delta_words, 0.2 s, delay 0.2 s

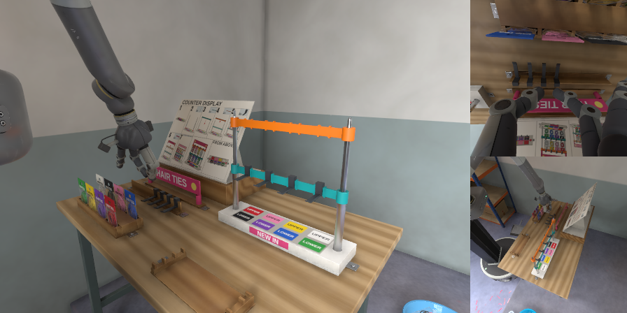R -281 256 796, 15 95 26, -74 -6 67, 15, tips 0 -20 176, 30 123 158, 0 18 178, -30 125 157. Base. Camera 375, 0 25 97, 100 1 0

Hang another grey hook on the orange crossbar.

R left 26 down 56 away 18 tipaway 0 open 1t500500500i500502498m500500500r500500500 B500500500
